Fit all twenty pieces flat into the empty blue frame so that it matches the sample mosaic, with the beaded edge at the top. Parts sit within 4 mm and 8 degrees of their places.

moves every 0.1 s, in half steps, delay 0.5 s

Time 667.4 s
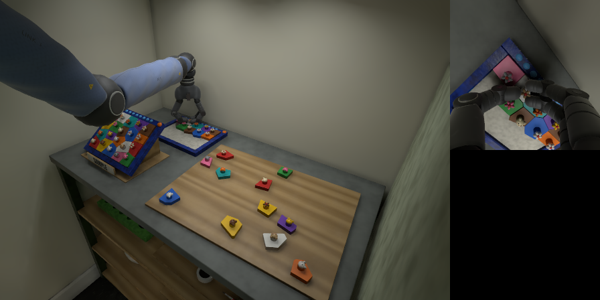C532 R462634518500600499599500517007t500482659i515510660m485512660e425557393

hold
R498490499
R498482499
R498474494
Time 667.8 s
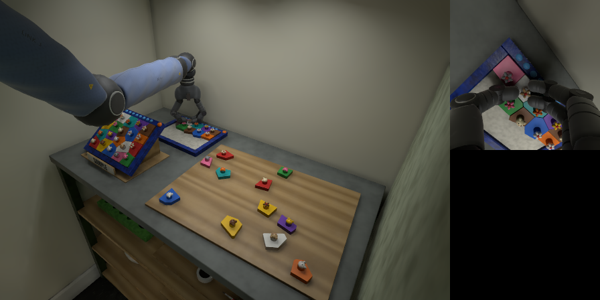C532 R462634518500600499599500517014t500479659i515515660m485516660e425557393

R501466489500502500500
R507464481500504500500
R516470468500508500500
R526482447500514500500
R539490426500520500500
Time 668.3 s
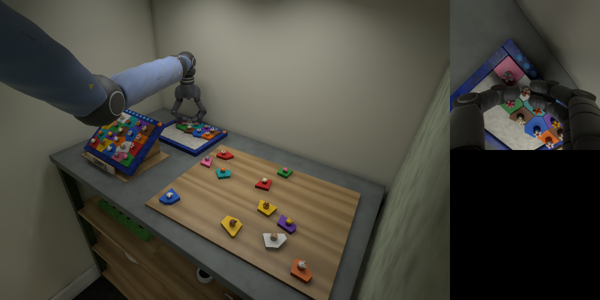C532 R462631518500600499599500517014t500481659i515517660m485517660e425558393

R548496409498526501500
R555498396498530501500
R556500392498530499500
R559500389498530499500
